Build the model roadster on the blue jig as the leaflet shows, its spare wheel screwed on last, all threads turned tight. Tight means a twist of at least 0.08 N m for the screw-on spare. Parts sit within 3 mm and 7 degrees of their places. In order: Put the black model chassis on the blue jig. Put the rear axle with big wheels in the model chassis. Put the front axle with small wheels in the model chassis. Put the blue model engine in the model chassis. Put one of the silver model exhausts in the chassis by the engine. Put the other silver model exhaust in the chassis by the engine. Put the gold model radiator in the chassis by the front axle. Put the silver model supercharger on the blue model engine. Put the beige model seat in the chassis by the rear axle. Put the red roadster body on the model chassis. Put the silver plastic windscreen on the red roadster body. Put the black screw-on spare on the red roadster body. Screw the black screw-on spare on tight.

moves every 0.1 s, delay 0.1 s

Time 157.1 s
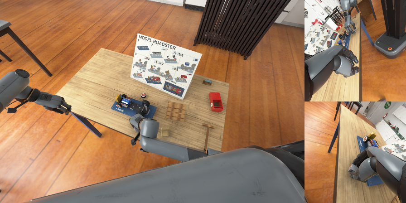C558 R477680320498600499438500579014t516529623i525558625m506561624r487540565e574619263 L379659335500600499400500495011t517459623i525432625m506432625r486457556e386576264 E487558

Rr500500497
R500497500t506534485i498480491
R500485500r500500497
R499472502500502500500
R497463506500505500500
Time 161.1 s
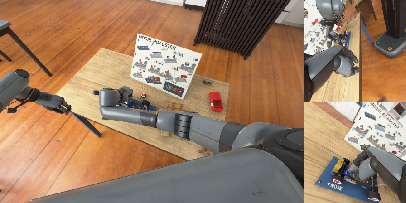C558 R459664360496600508547495588012t517530623i524558625m506560624r486543556e531606295 L379659335500600499400500495011t517459623i525432625m506432625r486457556e386576264 E487558

hold
R500500500
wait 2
Rt504527490i499483493m500490496
Rt501509498i499494498m500496499
Rt500499500i500501500m500501500
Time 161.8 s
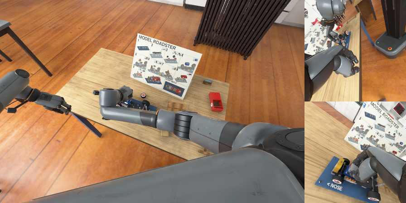C558 R459664360496600508547495588012t517530623i525558625m506560624r486543556e531606295 L379659335500600499400500495011t517459623i525432625m506432625r486457556e386576264 E487558

Rt500499500i500501500
Rt500499500i500502500m500502500
Rt500499500i500502500m500502500
Rt500496500i501507500m500506500r500499502
Rt500494500i501509500m500508500r500499505
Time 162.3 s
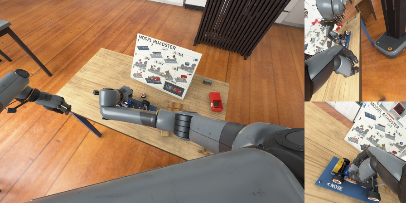C558 R459664360496600508547495588018t517527624i525561625m506562624r486543556e531606295 L379659335500600499400500495011t517459623i525432625m506432625r486457556e386576264 E487558

Rt500496500m500506500r500499505
Rt500499500r500499505
Rt500501500r500499505
Rr500499504
Ri500500499r500499503
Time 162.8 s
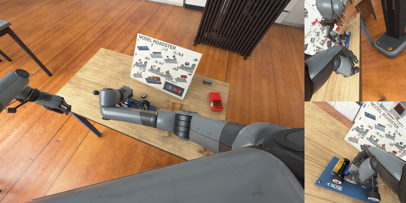C558 R459664360496600508547495588030t517523623i526570625m506570624r487541563e531606295 L379659335500600499400500495011t517459623i525432625m506432625r486457556e386576264 E487558

Rr500499502
hold
R500497500t500497500i500503500m500503500
R500485499t500491500i501508500m500509500
R502472499500499500500t500486500i501513500m500514500
R507467495500494500500t500483500i502517500m500517500
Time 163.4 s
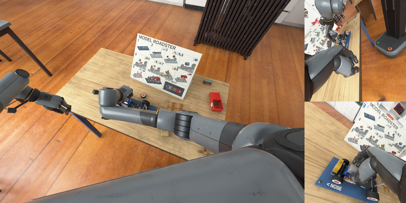C558 R459661360496600508547495588035t517521624i526573624m506573624r487540567e531606295 L379659335500600499400500495011t517459623i525432625m506432625r486457556e386576264 E487558

R513470490500488500500t500487500
R517482487500484499500m500507500e537507502
R519494485499482499500e539506501
R519501485499482499500e539505497
R518504485499482499500e538503495
